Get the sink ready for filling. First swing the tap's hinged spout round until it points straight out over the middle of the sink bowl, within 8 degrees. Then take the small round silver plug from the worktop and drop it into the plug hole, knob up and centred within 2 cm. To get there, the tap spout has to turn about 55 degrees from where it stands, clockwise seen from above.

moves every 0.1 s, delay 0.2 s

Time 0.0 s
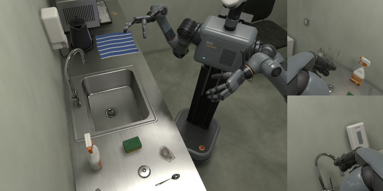C550 R490700535472551419405474516096t517487622i529606624m506607625r482607621e567761572 L580689425424559526533502594096t517513622i529394624m506393625r482393621e693718424

hold
R500503500e500503500 L500503500
R500510500e500510500 L500510500e500510500
R500518500e500517500 L500518500e500517500
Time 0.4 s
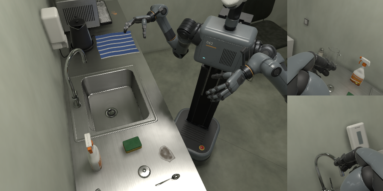C550 R490700535472551419405474516096t517487622i529606624m506607625r482607621e567761572 L580689425424559526533502594096t517513622i529394624m506393625r482393621e693718424

R500522500e501521499 L500522500e500521500
R500521500e500521500 L500521500e500521500
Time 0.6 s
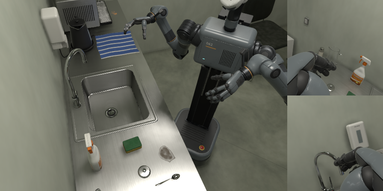C550 R490703535472551419405474516096t517487622i529606624m506607625r482607621e567763571 L580692425424559526533502594096t517513622i529394624m506393625r482393621e693720424

R500516500e497518502 L500516500e499517499
R500508500e497510502 L500508500e499509499
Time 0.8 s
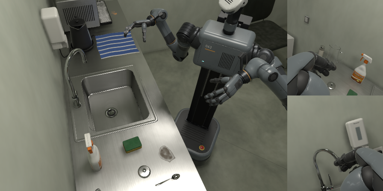C550 R490708535472551419405474516096t517487622i529606624m506607625r482607621e568768571 L580697425424559526533502594096t517513622i529394624m506393625r482393621e694724424

hold
hold
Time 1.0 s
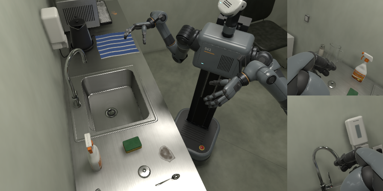C550 R490711535472551419405474516096t517487622i529606624m506607625r482607621e567772571 L580700425424559526533502594096t517513622i529394624m506393625r482393621e693729424

hold
hold
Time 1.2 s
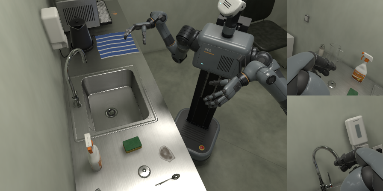C550 R489711535472551419405474516096t517487622i529606624m506607625r482607621e567773572 L579700425424559526533502594096t517513622i529394624m506393625r482393621e693729424

hold
Rm500496500
Rm500476498r501485501
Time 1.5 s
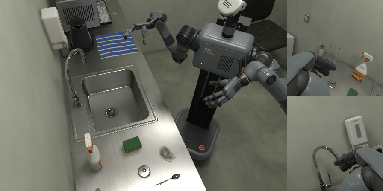C550 R490711535472551419405474516096t517487622i529606624m506607625r482607621e567773572 L580700425424559526533502594096t517513622i529394624m506393625r482393621e693729424

Rm500449481r504457493
Ri500499500m500444457r505438466
Rm500463456r503450449
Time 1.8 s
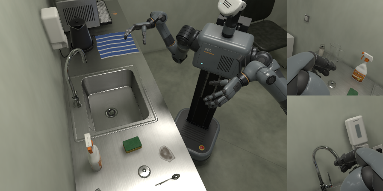C550 R490711535472551419405474516096t517487622i529606624m506600625r482604621e567773572 L579700425424559526533502594096t517513622i529394624m506393625r482393621e693729424

Rm500486472r501475456
Rm500497491r500495478
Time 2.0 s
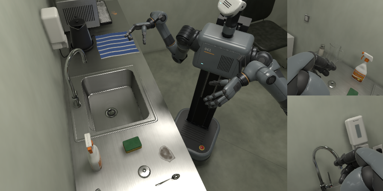C550 R490711535472551419405474516078t517487622i529606624m506558607r486564613e567773572 L580700425424559526533502594096t517513622i529394624m506393625r482393621e693729424

Rm500499495r500499493
Rt500501500i499496501r500501496
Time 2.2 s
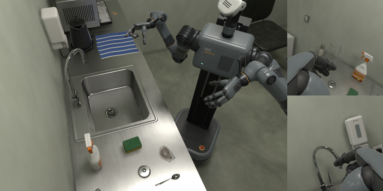C550 R490711535472551419405474516071t517487622i529605624m506545580r487540576e567773572 L580700425424559526533502594096t517513622i529394624m506393625r482393621e693729424

R491502500500500499500t500507502i499488502
R480504499500500497500t500512502i498484501
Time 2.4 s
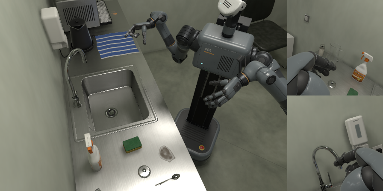C550 R490711535472551419405474516071t517487622i529605624m506544578r487540570e567773572 L580700425424559526533502594096t517513622i529394624m506393625r482393621e693729424

R467506499500500495500t500514501i499486500r500500499
R457508500499500493500i500496500
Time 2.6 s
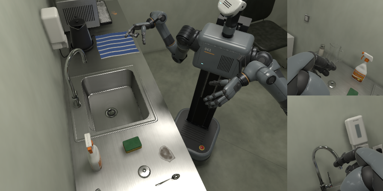C550 R488712535472552419405475516068t517488622i528600625m506544575r487540567e566773572 L580700425423559526533502594096t517513622i529394624m506393625r482393621e693729424

R451509500499500492500t500506500i500497500
R448510499499500492500e462488507
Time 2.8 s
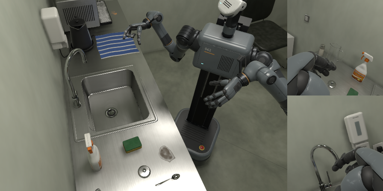C550 R481713535475553419404478516054t517496623i527589625m506544575r487541567e561771575 L580700425423559526533502594096t517513622i529394624m506393625r482393621e693729424

R447510498500500492500t500502498e461487503
R448510498500501492500t500502500i499492500m500500499e463485502
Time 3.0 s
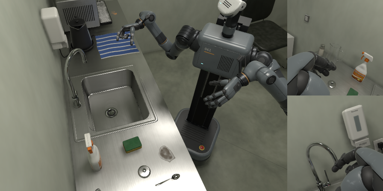C550 R471715534479553418402485516047t517503625i527589625m506544575r487540567e553768578 L579700425424559526533502594096t517513622i529394624m506393625r482393621e693729424

R447509499499501492500t499500500i500499500e465484500
R447509499499501492500t500502500i500498500e465482498
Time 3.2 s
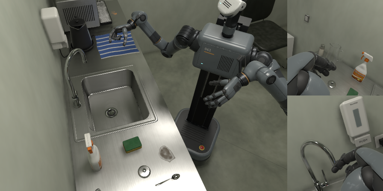C550 R459717534483555418402491515046t517503624i527587625m506544575r487540567e544765578 L580700425423559526533502594096t517513622i529394624m506393625r482393621e693729424

R447510499500501492500i500504500e465480496
R447511498500501492500m500500501
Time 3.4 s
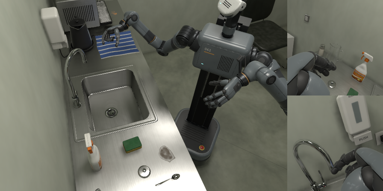C550 R448719534486555418401498515042t517505624i527582625m506544575r487540567e536762578 L580700424423559526533502594096t517513622i529394624m506393625r482393621e693729424

R450509498499500493500i500502500
R454508499499500494500
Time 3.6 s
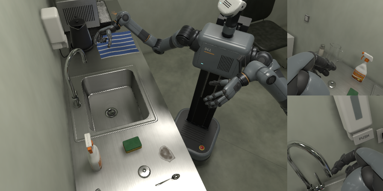C550 R436722533490556418401504515042t517506624i527584625m506544574r487540567e528757578 L580700425423559526533502594096t517513622i529394624m506393625r482393621e693729424

R462507499500501495500
R470505499500501496500e480484490
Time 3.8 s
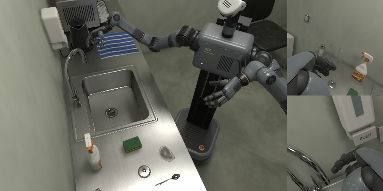C550 R425724533494556417402511514042t517506624i527586625m506544575r487540567e521752576 L579700425423559526533502594096t517513622i529394624m506393625r482393621e693729424

R483503500500501498500
R494501500500501499500
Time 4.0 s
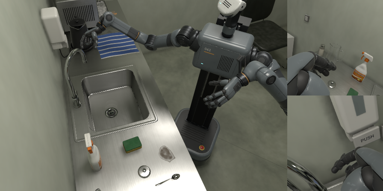C550 R416725532497556417402515514042t517506624i527586625m506544575r487540567e515746575 L579700425424559526533502594096t517513622i529394624m506393625r482393621e693729424

hold
hold
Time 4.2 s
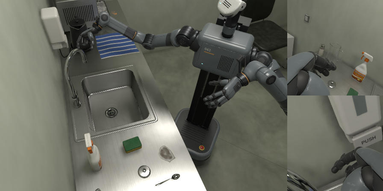C550 R412726532498556417403517515042t517506624i527586625m506544575r487540567e512744573 L579700425424559526533502594096t517513622i529394624m506393625r482393621e693729424

R500506490i500499500
R500513479t500505500i499493500
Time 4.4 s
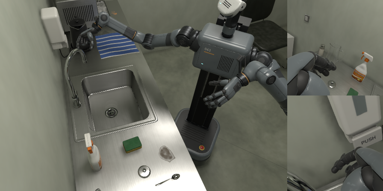C550 R411726532497556417403518515042t517506624i527586625m506544575r487540567e512744573 L579700425424559526533502594096t517513622i529394624m506393625r482393621e693729424

R499517473t500510500i499488500 L500500499
R500517473t500510500i499488500
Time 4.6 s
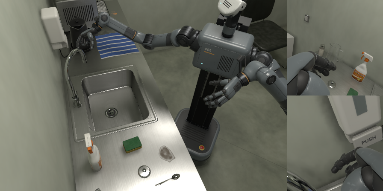C550 R412727531497556417403517515042t517506624i527586625m506544575r487540567e512745572 L580700425424559526533502594096t517513622i529394624m506393625r482393621e693729424

R500514478t500509500i499488500
R500509484t500507500i499488500e501508491
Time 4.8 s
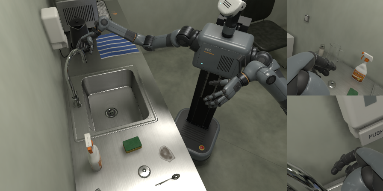C550 R411731525497556417403517515035t517510624i527580625m506544575r487540567e512747571 L579700425424559526533502594096t517513622i529394624m506393625r482393621e693729424

R501505492t500507500i499488500e501505493
Rt500509500i500494500
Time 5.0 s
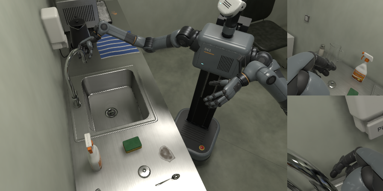C550 R411734520497556417403517515026t517516624i526573625m506544575r487540567e513749569 L580700424424559526533502594096t517513622i529394624m506393625r482393621e693729424

Rt500511500i500495500
Rt500500499i500497499
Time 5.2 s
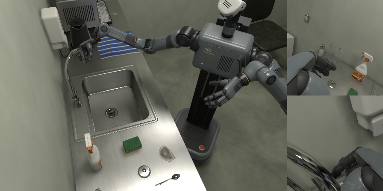C550 R411736518497556417403517515018t517520624i525565625m506544575r487540567e513750567 L580700424424559526533502594096t517513622i529394624m506393625r482393621e693729424

Rt500501499i499493498m500500498r500500499
R501500500t500504498i499489496m500500497r500500497
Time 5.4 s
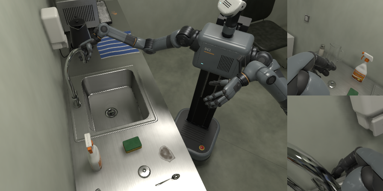C550 R411736518497556417403517515011t517526624i525563625m506544575r487540567e513750567 L579700424424559526533502594096t517513622i529394624m506393625r482393621e693729424

R509500497500502500500
R519499494500504500500t501508498i499490497m500500497r500500497
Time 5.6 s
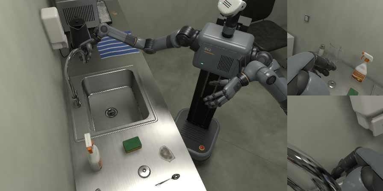C550 R411736518497556417403517515011t517525623i525562625m506544575r487540566e513750567 L580700425424559526533502594096t517513622i529394624m506393625r482393621e693729424

R529499488500506500500m500500497r500500497
R536499482500507500500t501509498i499489497m500500497e522519506
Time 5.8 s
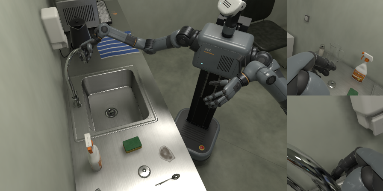C550 R413736517496556417403517516009t517526623i525559624m506544573r487540564e514751568 L579700424424559526533502594096t517513622i529394624m506393625r482393621e693729424

R538498476500507500500t501510498i499488496m500500497r500500497e521518502
R536498471500507500500t500511498m500500497r500500497e517514500
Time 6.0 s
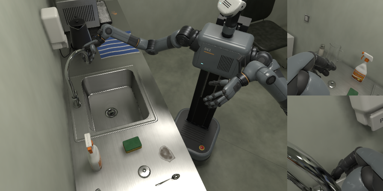C550 R419736514492556418404517521009t517526623i525559625m506544571r487540563e519754570 L579700425424559526533502594096t517513622i529394624m506393625r482393621e693729424

R533499467500508500500t501512497i499486495m500500497e512510498
R530499465500507500500m500500497r500501497e506508494
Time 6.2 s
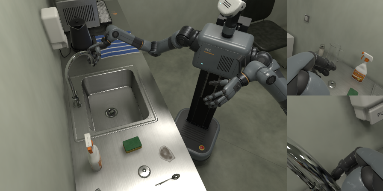C550 R427736509487556418405517527009t517526623i525559625m506544569r487540561e523758570 L579700425424559526533502594096t517513622i529394624m506393625r482393621e693729424

R524499467500506500500e500505491
R519498470500505499500t501509498m500500497e497503490
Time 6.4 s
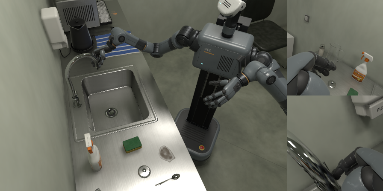C550 R434736502481556419407517533007t517528623i525559625m506544567r487541559e526761570 L579700424424559526533502594096t517513622i529394624m506393625r482393621e693729424

R514498477500504499500t501507499i499486495m500501498r500501499e495501490
R509498484500503500500
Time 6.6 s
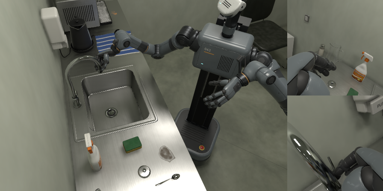C550 R439736494477556420409517538005t517530622i525559625m506544566r487541558e527762568 L579700424424559526533502594096t517513622i529394624m506393625r482393621e693729424

R506498492r500501499
Rt501505499i499488496
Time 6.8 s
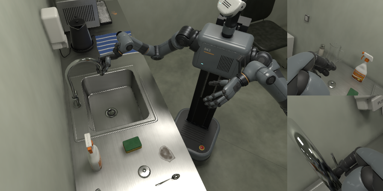C550 R441736489474556421411517541004t517531622i525558625m506544564r487542557e526762566 L579700424424559526533502594096t517513622i529394624m506393625r482393621e693729424

Rt500503499i499490496
Rt500501500i499491497
